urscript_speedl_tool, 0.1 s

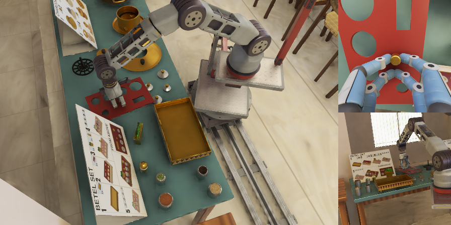R -210 1033 712, 7 100 4, 47 1 -88, 13, tips 18 -12 145, 18 17 145, -18 4 146, -18 -5 146. Base. Camera 1105, 3 84 54, 100 -3 0

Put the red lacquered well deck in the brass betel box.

speedl(in_tool([0.112, -0.006, -0.157, -0.05, 0.02, 0.32]), a=5)
rq_move(255)
set_thumb([0.000, 0.000, 0.000])
set_index([0.000, 0.000, 0.000])
set_middle([0.000, 0.000, 0.000])
set_ring([0.000, 0.000, 0.000])
set_base([0.000, 0.000, 0.00])
